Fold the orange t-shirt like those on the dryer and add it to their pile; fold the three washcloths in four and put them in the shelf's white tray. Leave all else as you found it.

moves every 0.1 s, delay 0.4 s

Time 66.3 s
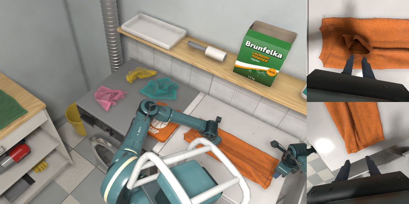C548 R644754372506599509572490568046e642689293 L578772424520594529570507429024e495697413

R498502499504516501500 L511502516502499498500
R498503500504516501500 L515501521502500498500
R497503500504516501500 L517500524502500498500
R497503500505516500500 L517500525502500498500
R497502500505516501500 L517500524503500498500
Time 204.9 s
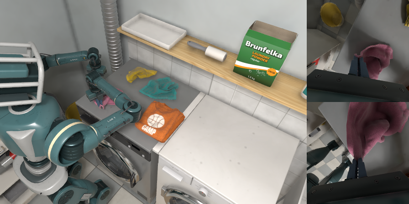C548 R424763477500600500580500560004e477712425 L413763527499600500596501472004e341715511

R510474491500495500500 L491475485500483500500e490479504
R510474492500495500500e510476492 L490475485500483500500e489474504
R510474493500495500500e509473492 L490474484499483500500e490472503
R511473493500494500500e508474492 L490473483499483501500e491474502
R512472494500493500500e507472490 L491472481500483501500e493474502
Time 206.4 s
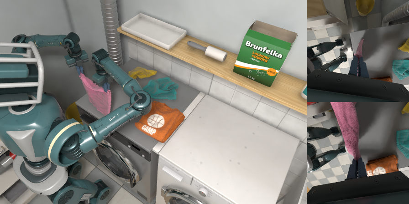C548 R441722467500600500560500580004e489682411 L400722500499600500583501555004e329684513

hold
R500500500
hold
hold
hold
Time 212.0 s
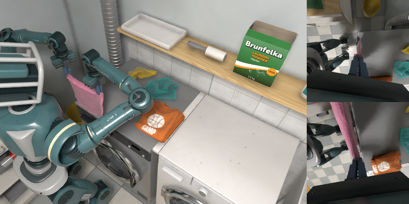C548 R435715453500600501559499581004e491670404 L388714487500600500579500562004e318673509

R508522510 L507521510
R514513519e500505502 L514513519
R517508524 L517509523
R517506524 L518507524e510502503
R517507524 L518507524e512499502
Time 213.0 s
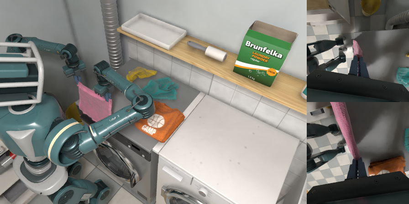C548 R442736463500600500559500581004e492681407 L396736497499600500579501562004e323682512

R517510523 L517511523
R517510523 L517511523
R517511523 L517511522500500499500
R516511523 L517510523
R516510523 L516510523
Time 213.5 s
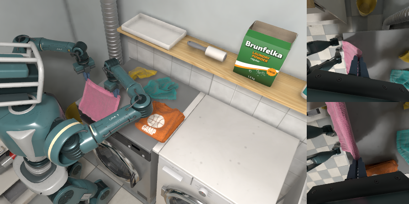C548 R452742476500600500559500581004e490685411 L405742510499600500579501562004e331685513

R516510523 L516511522
R515510522 L516511521
R514509519 L515510519
R511507514 L511506515
R507504509 L507504510
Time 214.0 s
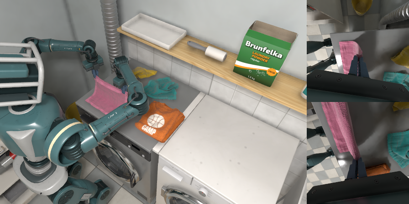C548 R460747487500600500559500581004e486689418 L413747521500600499579501561004e340689513

R503502505
L501501501
L500500500
hold
hold
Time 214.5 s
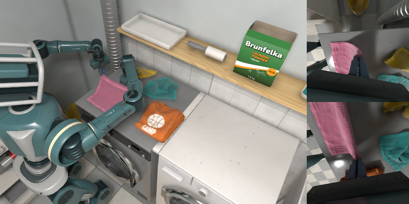C548 R467752498500600500559500581004e480692424 L421752531500600500579500561004e349692512

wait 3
R499503500 L500503500500499500500
R499507501 L499506501
R497512501 L497511501500498500500
R496516499 L496515500500497500500
R495519497 L496519497
R496519495 L496519495500498500500
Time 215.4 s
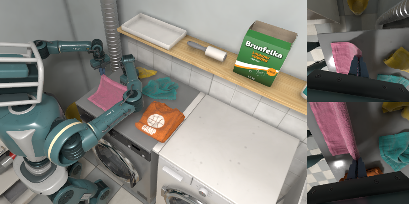C548 R468752498500600500559500581004e480693424 L421753532500600500579500562004e349692512

R495518492 L494517493
R493516490 L492517490
R491516489 L492516488
R491516488 L491515488
R492515488 L491514488e492502501
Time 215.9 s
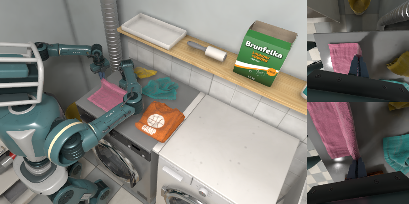C548 R466761497500600500559500581004e480697424 L419761531500600500577500564004e347696513

R491513488 L491513487
R491512488 L491512488
R492511488 L491511489
R494508491 L493507491
R496505494 L495505493
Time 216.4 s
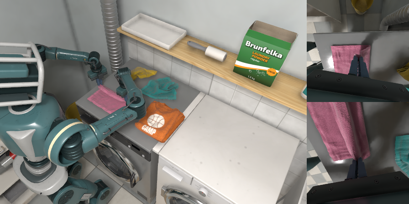C548 R461770491500600500559500581004e483701421 L415770525500600500576500565004e342699513

R498502497
hold
hold
L500500500
hold
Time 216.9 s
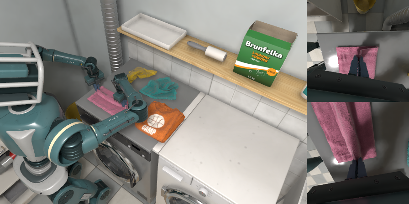C548 R457775486500600500559500581004e485703418 L411775519500600500576500565004e338700513

R499501498 L499501499
R497503497 L497503497500499500500
R495505494 L495505494
R494506492 L494507492500498500500
R493508491 L493509492
R493510491 L493509491500498500500
R494510492 L493509491
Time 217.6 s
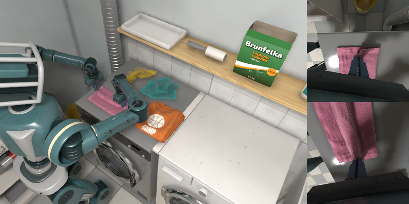C548 R456775485500600500559500581004e486703418 L410775518500600500576500565004e338700513

R495509493 L494509492
R496507494 L496507495
R497505496 L498505497
L499503498
L499502499
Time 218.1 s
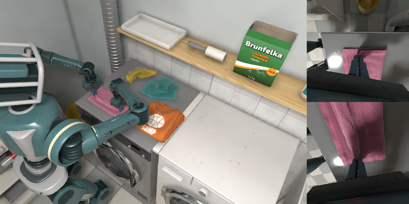C548 R453780480500600500559500581004e487705416 L406780514500600500574500567004e335702513

hold
hold
hold
R501503500 L500502500
R501504499 L500504500
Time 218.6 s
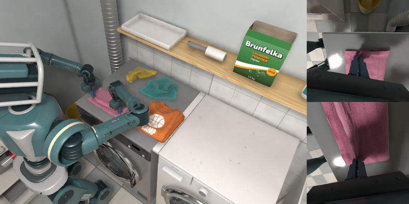C548 R451782478500600500559500581004e487706415 L405782512500600500574500567004e334703513

R500505499 L500505500
R500505500 L500505500
R500504500
hold
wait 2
R500502500 L500503500
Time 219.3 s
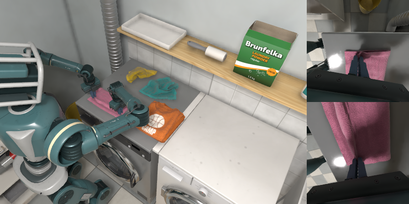C548 R451783478500600500559500581004e487707415 L405783512500600500574500567004e334704513

L500502500
R500501500
L500502500
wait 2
R500502499499500500530 L499502499500500500530
R498501497 L497501497
R497501496 L496501497
R497501496 L495501497
R497501496 L495501497
R497501496 L495501496
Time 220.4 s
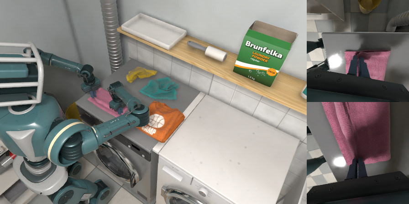C548 R451783478500600500558500581009e487707415 L405782512500600500574500567011e334704513

R498501496 L496502497
R499501498 L498502498
L500501499
hold
L500501500
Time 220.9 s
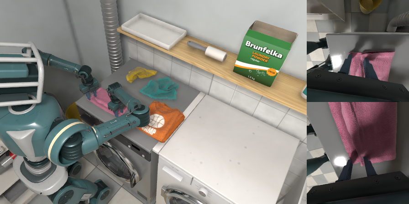C548 R450783475500600500558500581034e488707414 L403782510500600501574499567034e332703513

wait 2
R500497500 L500498500
R500493500 L500493500
R500487500 L500487500
R500482500 L500482500
R500479500 L500479500
R500480500 L500480500
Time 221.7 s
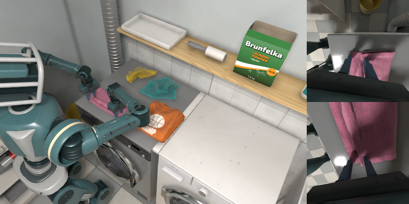C548 R449782475500600500558500581034e488706414 L402782510500600501574499567034e331703513

R500485500 L500485500
R499491500 L500491500
R500495500 L500495500
hold
hold
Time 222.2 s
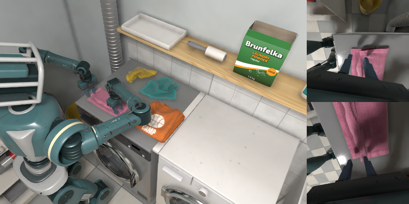C548 R449773475500600500559500581034e489702413 L402773509500600500574499567034e330699514

hold
R498501503500500500493 L503501500500499500493
R496501506 L505502499500498500500
R493502509 L508504499500497500493
R491504512 L510505499500495500500
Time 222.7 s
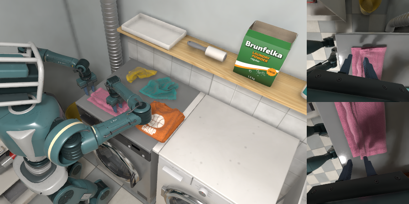C548 R449770475500600500559500581034e489700413 L402770509500600500574500567034e329698514

R490507514501500500500 L512507498500494500493
R491509515501500500493 L512510498500493500500
R493513513 L511513497500493500500
R494515510500500500493 L510515498500495500500
R496517507 L508516499500496500500
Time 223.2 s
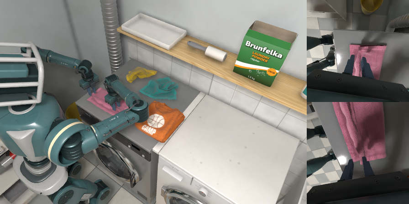C548 R446772479500600500559500581027e486701417 L406772509500600500570500571017e333699514

R498516505 L504516500
R499513502 L502512499500499500500
R500508501 L501508499500499500500
R500504500 L500504500500499500497
L500503500500500500509
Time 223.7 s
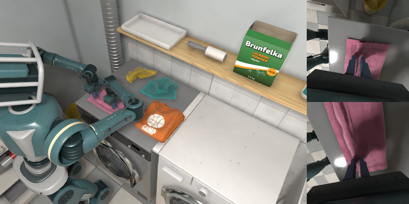C548 R443780485500600500559500581013e481706423 L411779508500600500562500578014e339703513

hold
hold
hold
hold
R501501500
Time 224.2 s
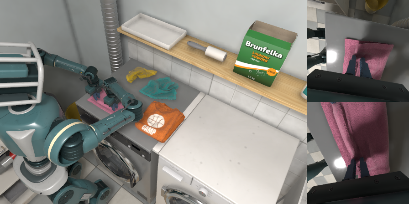C548 R442782485500600500559500581013e480708423 L412782508500600500561500579013e340705513

R501502500
R500502500
hold
R500502500
L498502501
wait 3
R499501499500500500528 L498502499500500500528
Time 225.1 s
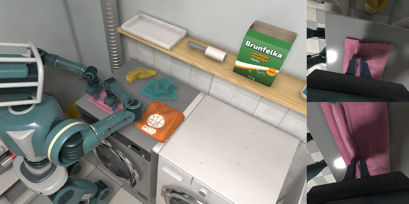C548 R442783485500600500559500581013e480708423 L412782508500600500562500579013e340705513

R497502496 L496502496
R496502494 L495502494
R495501493 L495501494
R496502494 L496501495
L498502497
hold
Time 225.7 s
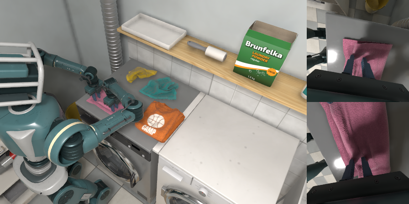C548 R442783485500600500559500581026e480708423 L411782507500600500562500579027e340705513

hold
hold
R500498499 L499498500
R500494499 L499494500
R499489500 L500488501
R499484500 L501484501
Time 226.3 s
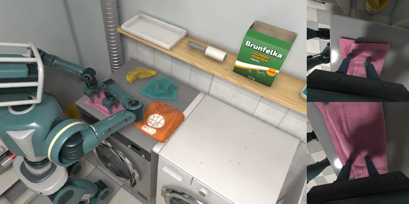C548 R441783483500600501559500581041e481708422 L410782505500600500562500579041e338705513

R500481500 L500482500
R500482500 L500482500
R500486501 L500486500
R500491500 L500492500
L500496500
